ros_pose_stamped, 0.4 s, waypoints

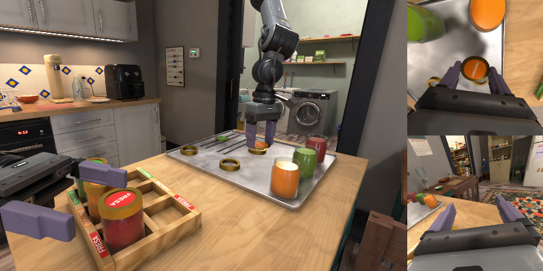R 542 -107 173, 66 74 -10, 74 -67 0, 94. L 381 355 121, 0 0 -100, -7 -100 0, 63. Base. Camera 809 -109 330, -81 50 -30, 52 86 1
right_pose: {position: {x: 0.5423, y: -0.1065, z: 0.1728}, orientation: {x: -0.676, y: -0.303, z: -0.614, w: 0.273}}
right_gripper: {position: 0.0935}
left_pose: {position: {x: 0.3812, y: 0.3551, z: 0.1214}, orientation: {x: -0.999, y: 0.035, z: 0.000, w: 0.000}}
left_gripper: {position: 0.0631}
base: {forward: 0.0000, left: 0.0000, turn_left: 0.000}

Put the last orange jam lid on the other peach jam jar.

right_pose: {position: {x: 0.5420, y: -0.1064, z: 0.1728}, orientation: {x: -0.676, y: -0.304, z: -0.613, w: 0.273}}
left_pose: {position: {x: 0.4701, y: 0.3473, z: 0.1393}, orientation: {x: -0.989, y: -0.147, z: 0.001, w: -0.001}}
left_gripper: {position: 0.0548}
